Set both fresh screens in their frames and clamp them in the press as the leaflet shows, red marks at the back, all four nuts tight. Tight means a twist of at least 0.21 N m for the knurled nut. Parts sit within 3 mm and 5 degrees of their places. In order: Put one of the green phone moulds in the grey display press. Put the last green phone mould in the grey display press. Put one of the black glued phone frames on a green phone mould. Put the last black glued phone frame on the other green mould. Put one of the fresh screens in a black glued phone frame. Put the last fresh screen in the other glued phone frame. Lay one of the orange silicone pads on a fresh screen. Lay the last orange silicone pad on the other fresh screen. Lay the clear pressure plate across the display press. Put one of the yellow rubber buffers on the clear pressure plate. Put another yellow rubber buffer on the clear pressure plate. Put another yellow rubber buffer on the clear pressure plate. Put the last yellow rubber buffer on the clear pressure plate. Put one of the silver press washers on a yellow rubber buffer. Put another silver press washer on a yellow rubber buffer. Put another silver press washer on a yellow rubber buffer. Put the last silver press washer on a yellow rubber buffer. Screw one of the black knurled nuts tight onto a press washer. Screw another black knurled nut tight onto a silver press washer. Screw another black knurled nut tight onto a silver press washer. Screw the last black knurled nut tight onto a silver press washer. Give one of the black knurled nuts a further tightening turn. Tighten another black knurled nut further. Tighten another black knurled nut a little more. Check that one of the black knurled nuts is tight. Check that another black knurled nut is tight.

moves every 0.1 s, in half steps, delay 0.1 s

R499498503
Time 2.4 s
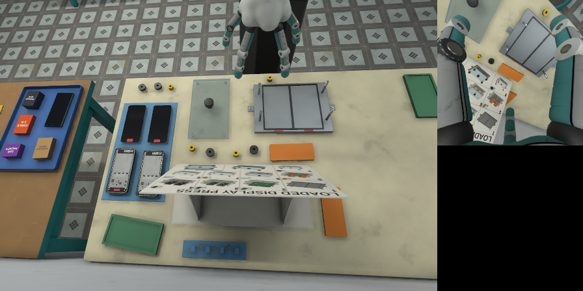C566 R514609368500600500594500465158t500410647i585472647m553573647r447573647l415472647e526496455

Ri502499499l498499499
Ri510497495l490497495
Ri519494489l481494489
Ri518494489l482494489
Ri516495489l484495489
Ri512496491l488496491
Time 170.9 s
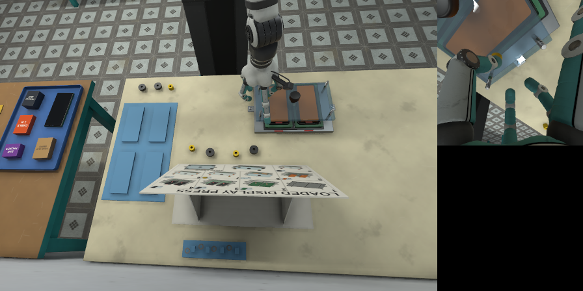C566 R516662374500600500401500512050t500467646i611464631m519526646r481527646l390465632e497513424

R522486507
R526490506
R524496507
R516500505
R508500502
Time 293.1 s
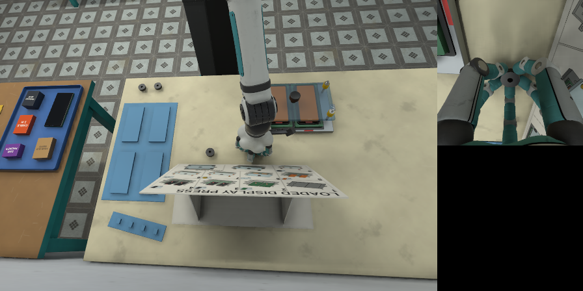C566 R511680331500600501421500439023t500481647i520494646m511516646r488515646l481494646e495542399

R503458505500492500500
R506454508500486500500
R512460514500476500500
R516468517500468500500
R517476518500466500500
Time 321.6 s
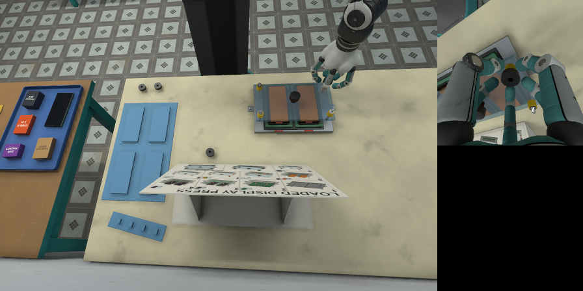C566 R574663384500600500530500405038t500473647i526492647m516522647r484522647l474492646e525523430

R499498503500398500500
R497498504500398500500
R497498504500396500500
R498496501500396500500
R498496501500398500500
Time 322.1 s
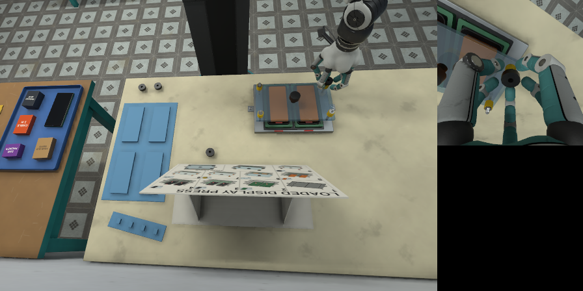C566 R574663384500600500598500481038t500473647i526492647m516522647r484522647l474492646e525523430

R498498501500398500500
R499498503500398500500
R499498503500398500500
R496498502499398498500
R496498502499398498500
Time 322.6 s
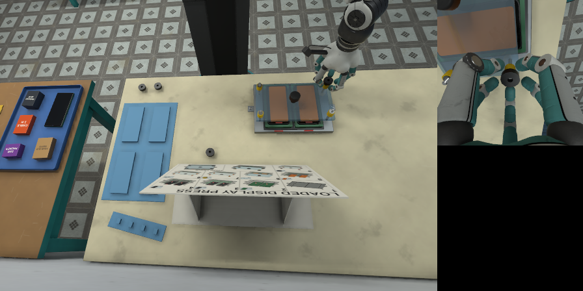C566 R574663384500600500578500563038t500473647i526492647m516522647r484522647l474492646e525523430

R498498501500398500500
R499498503498396501500
R497498504500396500500
R496496502500398500500
R498498501499398498500
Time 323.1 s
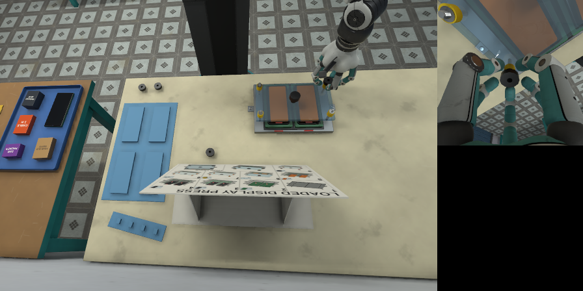C566 R574663384500600500491500600038t500473647i526492647m516522647r484522647l474492646e525523430

R499498503499422498500
R498498501500462500500
hold
hold
hold
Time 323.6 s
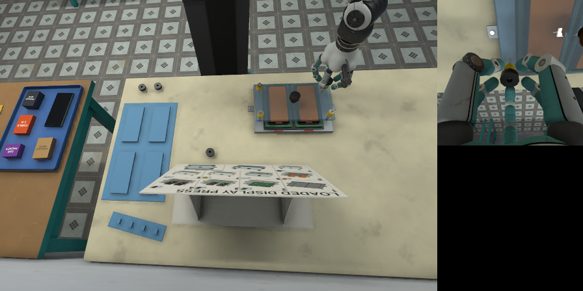C566 R574663383500600500448500586038t500473647i526492647m516522647r484522647l474492646e525523430

hold
hold
R499498503
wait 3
Rt500504500i497501500m498497500r502497500l502500501
R499498503t500505500i495502500m497496500r503496500l506501501
Rt500505500m497495500l509503500
Rt500505500i495502500m497495500r503496500l506502500
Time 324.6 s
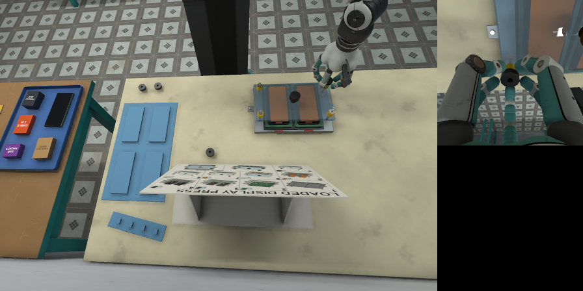C566 R574663384500600500448500586030t500477647i522493647m514519647r487519647l478493647e525523430

Rt500505500i495502500m497496500r503496500l505502500
Rt500502499i497501499m498498498r501498499l503501498
Rt500505496i491503495m494493494r505493495l510503494
Rt500509494i486504491m491488491r509488491l516505490
R497498504500508500500t500511494i484505490m490487491r510487491l517505490
R497496504500524500500t500510495i485505491r509488492l516505491
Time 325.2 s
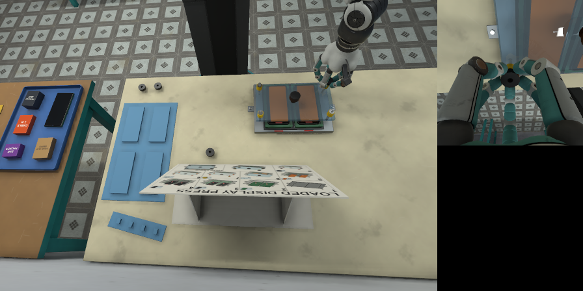C566 R574663384500600500449500586023t500480645i520493646m512516646r488516646l481494646e525523430

R497496504500550500500
R499496503500580500500
R498496501500600500500l516504491
R496496502500606500500
R497496504500606500500
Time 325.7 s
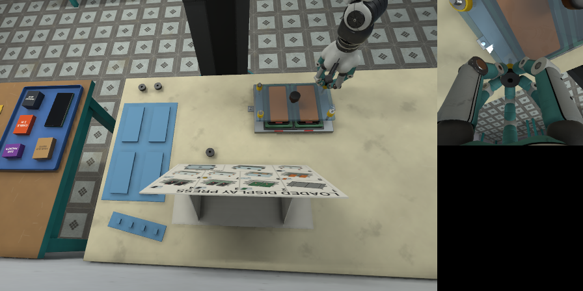C566 R574664384500600500513500599023t500481645i519493646m512515646r488516645l481494646e525523430

R499496503500606500500
R499496503500606500500
R497496504500606500500
R497496504500606500500
R497496504500606500500
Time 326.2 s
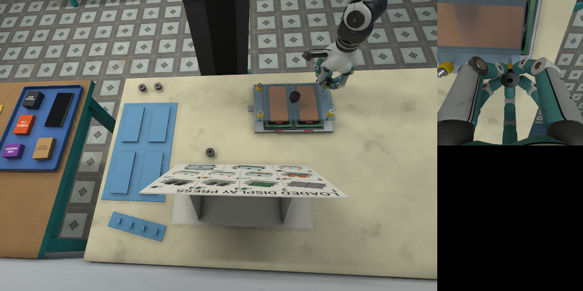C566 R574664384500600500591500542023t500481645i519493646m512515646r488516645l481494646e525523430

R497496504500606500500
R499496503500606500500m491489493l517503491
R499496503500606500500
R497496504500606500500
R499496503500606500500
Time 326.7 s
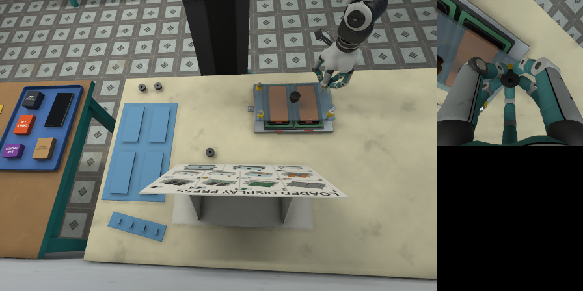C566 R574664384500600500584500446023t500481645i519493646m512516646r488516645l481494646e525523430

R499496503500606500500
R499496503500606500500
R499496503500606500500
R499496503499606498500
R499496503499604498500
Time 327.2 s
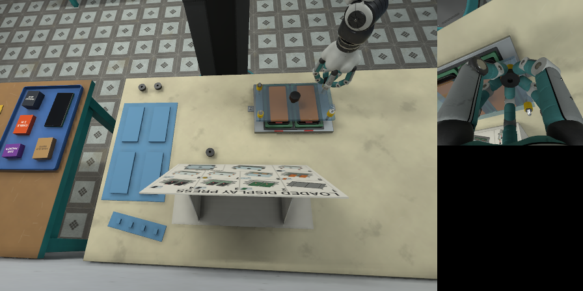C566 R574664384499600500490500400023t500481645i519494646m512516646r488516646l481494646e526524430

R499496503500606500500
R498496501500606500500i485506492m491488492r510489492l517502491
R499496503499606498500
R499496503499606498500
R498496501500606500500
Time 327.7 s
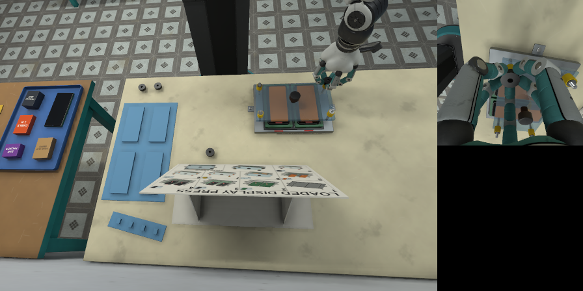C566 R574664384500600500411500454023t500481645i520494646m512516646r488516645l482494646e525523430

R498496501500606500500
R499496503500606500500
R499496503500606500500
R498496501500582500500
R496496502499540498500
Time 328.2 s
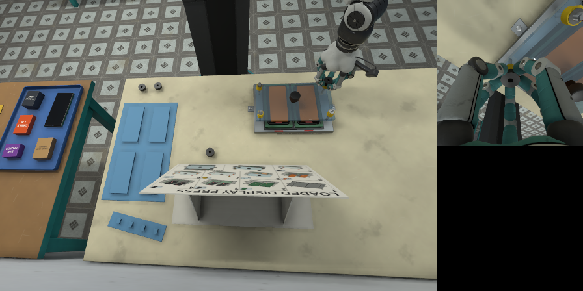C566 R574664384500600501408500539023t500481645i520494646m512516646r489516645l482494646e525524429

hold
hold
hold
hold
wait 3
R496496502500496500500t500505498i492503496m495494497r505495497l509501496
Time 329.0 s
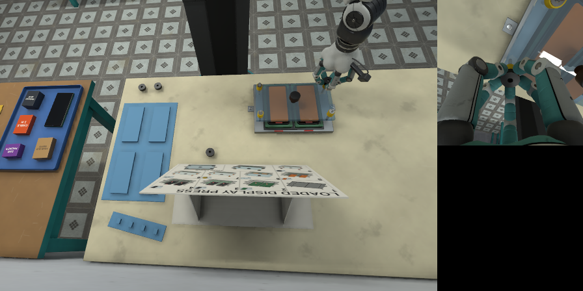C566 R574664384501600500412500548023t500481646i520494646m512515646r488516645l482494646e525523430

R496496502500488500500t500501500i499500500m500499500r501500500l501500500
R496496502500464500500t500499500i501500500m501500500r500501500l499500500
R496496502500436500500m501500500
R498496501500414500500t500499499i501500499m501501499r500501499l500500499
R499498503500402500500l499500499
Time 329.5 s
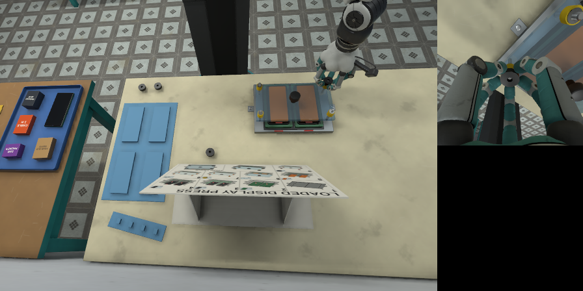C566 R574663384500600501400500496028t500478646i521493646m513517646r487517646l480493647e525523430

R499498503500398500500t500497499i504499499m502503499r498503499l496499499
R498498501500398500500t500497499i503499500m502503500r498503500
R498498501500398500500t500498500m502502500l498500500
R497498504500398500500t500498501i501499501m502502501r499502501l498499501
R497498504499398498500i501499501m501502501
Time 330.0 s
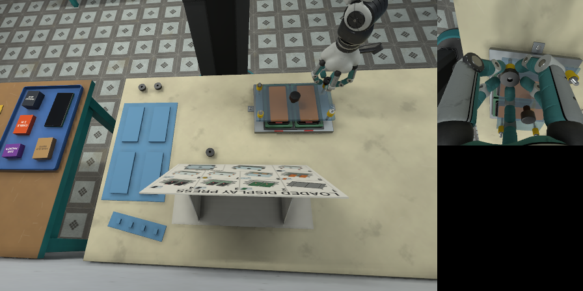C566 R574664384500600501439500421034t500475646i524492646m515520646r485520645l476492646e525523430

R498498501499398498500l498499501
R498496501500398500500i501500500
R498498501500398500500t500499500r499501500l499500500
R499498503500420500500r499501501
R497498504500462500500
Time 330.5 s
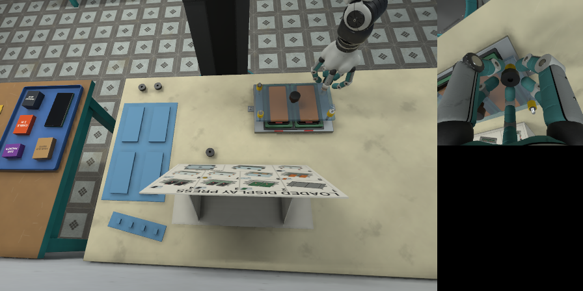C566 R574663384500600500525500403037t500473646i525492646m516521646r484521646l475491647e525523430

hold
R498498501500500500500
hold
Rt500503500i497501500m498497500r503497499l503501500
Rt500506500i494502500m497496500r504495499l505502500
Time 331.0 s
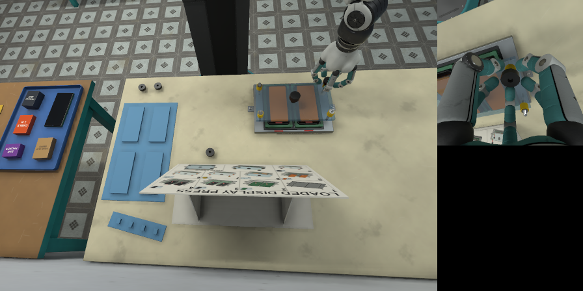C566 R574664384500600500529500404037t500474646i525492646m515521647r484521647l475492647e525523430

Rt500507500i496501500r503496500
Rt500504500i496501500m497496500r503496500l505502500
Rt500504500i496501500m497496500r503496500l505502500
Rt500499500i496501500m500500499
R498498501500508500500t500504498i495502497m496494496r503495497l506502496
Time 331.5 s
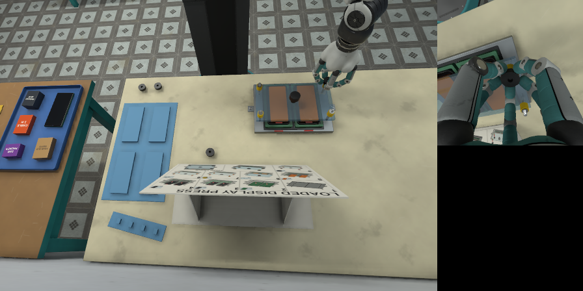C566 R574663384500600500529500404026t500479647i520494647m513518647r488517647l480494648e525523430

R498498501500522500500t500509495i489503493m492489492r507491493l512504492
R499498503500544500500t500512494i485505491m489486491r509487491l516505490
R499496503500570500500
R498496501500588500500l514504492
R498496501498594501500
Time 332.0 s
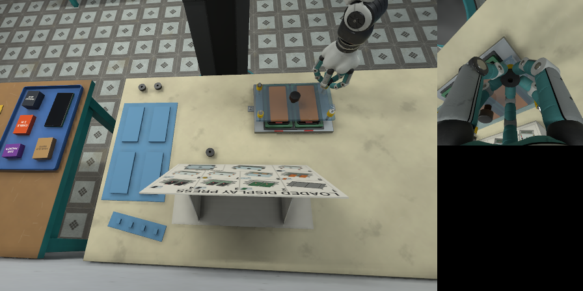C566 R574664384500600501478501402024t500480646i519494646m512516646r489516646l482494646e525524429

R498496501498594501500l514505492
R498496501499594498500
R498496501499594498500
R498496501500594500500
R498496501500594500500
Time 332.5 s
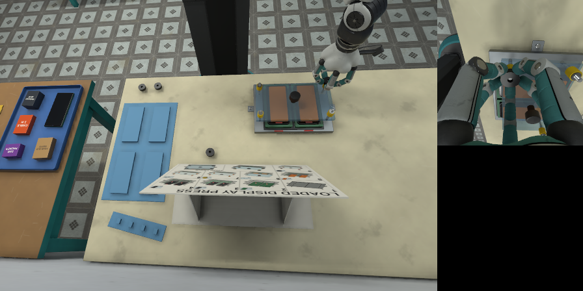C566 R574664384500600501411500455024t500480646i519494646m512516646r489516646l482494646e525524429

R498496501500594500500
R498496501500594500500
R498496501498594501500
R498496501498572501500
R498496501500534500500
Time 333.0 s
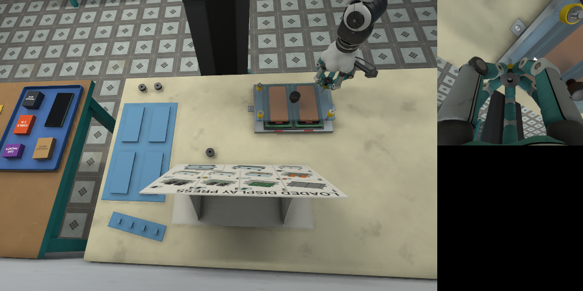C566 R574664384500600500407500536024t500480646i519494646m512516646r489516646l482494646e525524430

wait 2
R498494501t500508496i490504495m493490494r506490494l511504494
Rt500503498i496501498m497497498r502497498l504501498
R498492501t500499500i501500500m500501500r500501500l499500500
R498490501
R498482501499496498500t500499500i501500500m501500500r500500499
R497478504500492500500t500499500m501500500r500500499l500500499
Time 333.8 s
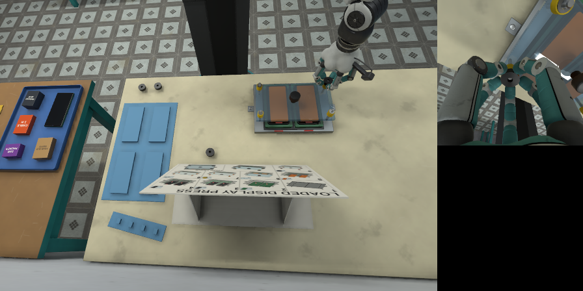C566 R574663383500600500408500539028t500479646i520494646m513518647r488518647l479493647e525523430

R497474504500482500500t500497500i503499500m502502499r499501499l498499499
R499474503500468500500t500493500i507498500m504505500r496506500l493498500
R498482501500440500500t500492500i508497500m504506500r495507501l492498501
R496494502500412500500i506498501
R496498502500402500500r497503501
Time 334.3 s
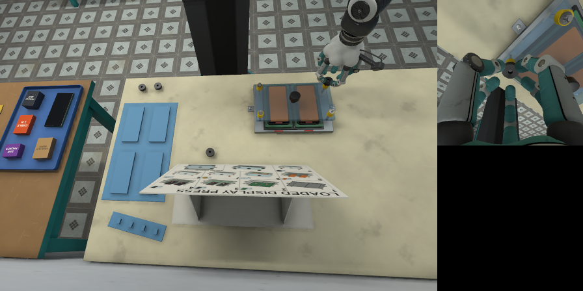C566 R574657383500600500400500503040t500471646i526492646m517523646r484523646l474492646e523520432

R499498503500400500500l498499500
R499498503500400500500
R496498502500400500500i501500500
R496498502500400500500
R498498501500400500500
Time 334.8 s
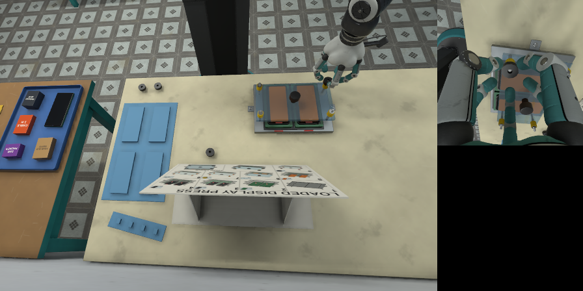C566 R574658383500600500439500420044t500470646i529491647m518524646r482524647l471491646e523520432

R499498503500398500500
R499498503500398500500
R499498503500400500500
R498498501500400500500
R496496502500400500500
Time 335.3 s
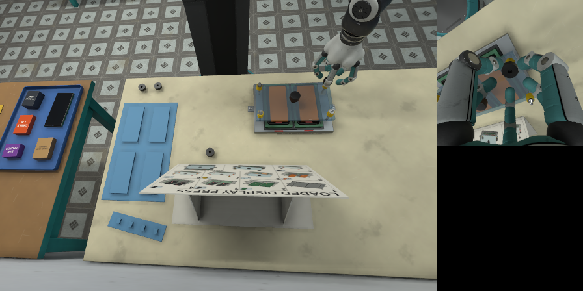C566 R574658384499600500530500405044t500470646i529491647m518524646r482524647l471490646e523520432

R496496502500400500500
R499498503500400500500
R499498503500406500500
R498498501500442500500
R496498502500480500500
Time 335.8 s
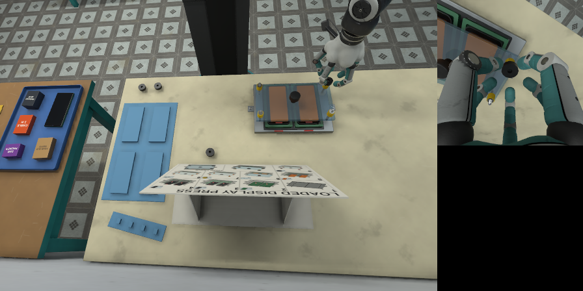C566 R574658384500600500593500464044t500470646i529491647m518524646r482524647l471490646e523520432

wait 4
R499498503
hold
hold
R498498501
hold
hold
R486488496t500497500i502499500m502503500r498502500l498499500
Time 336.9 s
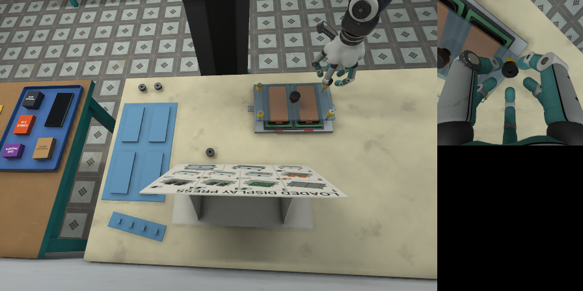C566 R574658384499600500594501467044t500470646i529491647m518524646r482524647l471490646e523520432

R473478487
R451476476i502499500r499502500
R433480468l499500500
R417486458
R407492452
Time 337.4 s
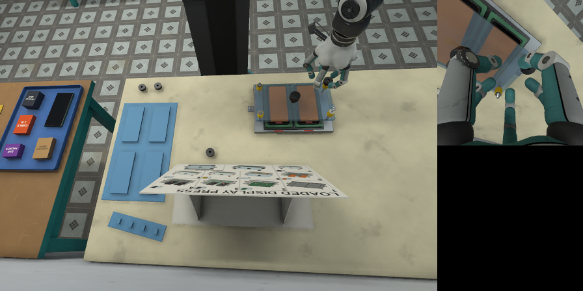C566 R562653377500600500594500467050t500467646i531490647m520527646r481526647l469490646e515516430

R404496451
R404498451
R404500451
R404502451
R404504451
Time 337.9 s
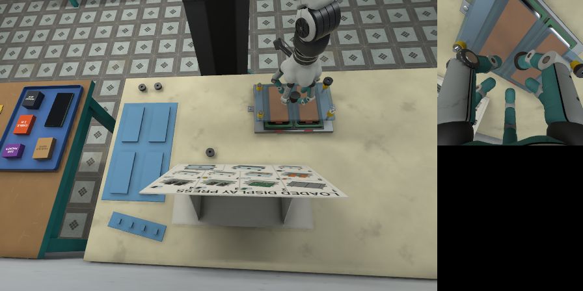C566 R536653363500600500594500467050t500467646i531490647m520527646r481526647l469490646e503515423

R404506451
R404510451
R404512451
R404514451
R404516451
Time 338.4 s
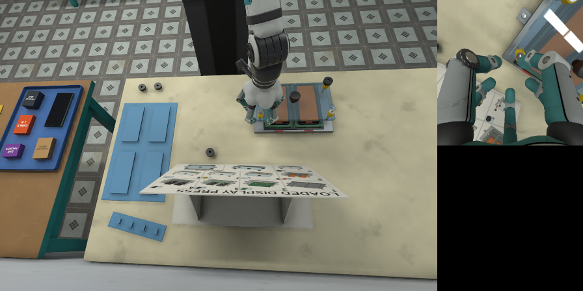C566 R510656349500600500594500467050t500467646i531490647m520527646r481526647l469490646e492519415

R407520452
R407524452
R409528453
R414534457
R427540464
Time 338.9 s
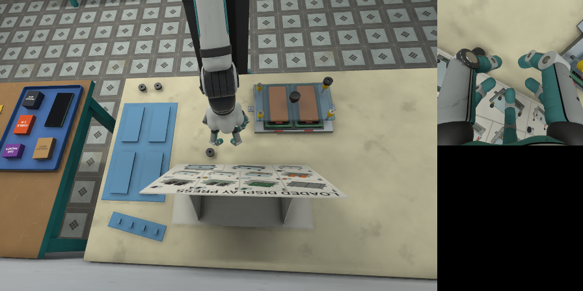C566 R483664334500600500594500467050t500467646i531490647m520527646r481526647l469490646e480528405

R445542473
R466538484
R483532493
R490518498
hold
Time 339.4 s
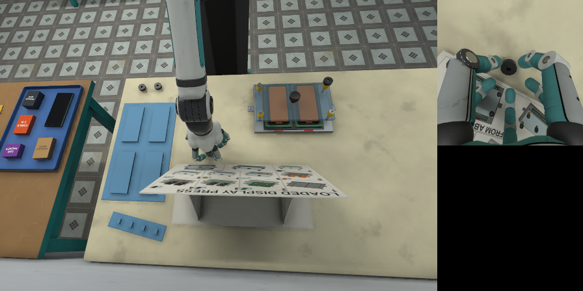C566 R475674329500600500594500467050t500467646i531490647m520527646r481526647l469490646e476537399

hold
hold
R501506502
R501516502
R501520502
